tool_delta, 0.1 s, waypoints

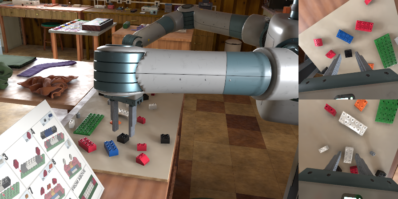R -60 547 1213, -1 100 0, -98 -1 21, 58. L -73 524 909, 0 100 0, -86 0 51, 58. Base. Camera 580, 1 41 91, 100 -3 0

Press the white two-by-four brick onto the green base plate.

R500500499501499500442 L500500500500500502500 B500500500
